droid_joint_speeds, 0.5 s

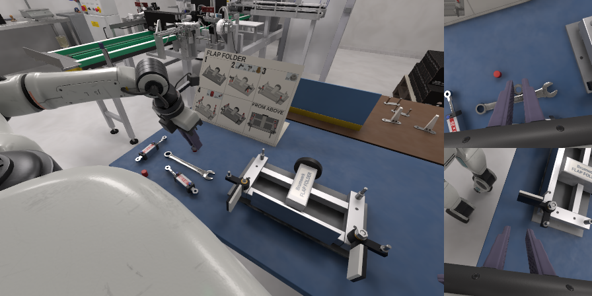R joints 61 44 -45 109 -86 100 -56, 417 -137 136, -6 41 -91, 91 40 12, 30. L joints 91 103 -90 129 -103 74 36, 371 450 92, 36 7 -93, 14 -99 -2, 16. Torso joints 357. Base. Camera 127 61 482, 50 54 -67, 73 -68 0

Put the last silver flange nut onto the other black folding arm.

[0.55, -0.52, -0.69, -0.31, -0.19, 0.00, -1.25, 0.77, 0.10, -0.34, 0.11, 0.27, 0.26, 0.05, -0.28, 1.00, 0.000, 0.000, 0.000, 0.000]
